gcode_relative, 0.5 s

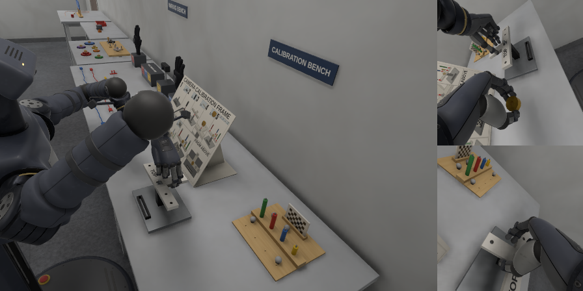R 421 -112 110, -3 0 -100, 3 -100 0, 41, tips 15 18 124, 24 75 126, 6 75 126, -10 41 61, -22 40 55. L 365 107 102, 0 0 -100, -32 95 0, 23, tips 14 -26 124, 23 -64 125, 6 -63 125, -10 -42 56, -22 -42 51. Base. Camera 191 -737 683, 44 70 -55, 87 -49 8

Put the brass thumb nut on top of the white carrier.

T1 G91 G1 X47.4 Y-50.6 Z24.1 A0.1 B-0.2 C5.8 S39.7
T1 M100 (thumb) 0.0 1.3 0.0
T1 M100 (ring) 0.3 -0.7 3.7
T1 M100 (little) 0.0 -1.6 2.5
T2 G91 G1 X9.3 Y-108.1 Z41.8 A0.1 B0.4 C19.9 S8.4
T2 M100 (ring) 0.3 -1.1 0.0
